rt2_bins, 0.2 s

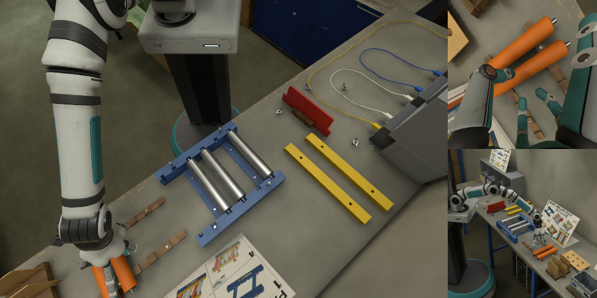R 797 -104 83, 24 -25 -94, -64 69 -35, 53, tips 0 -34 147, 112 -37 129, 20 28 146, -20 28 147, -113 -37 129. Camera 759 256 721, -43 -10 -90, -9 99 -7

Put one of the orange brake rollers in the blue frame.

0 133 123 109 128 128 128 169 128 128 128 128 128 128 128 128 128 128 128 128 128 128 128
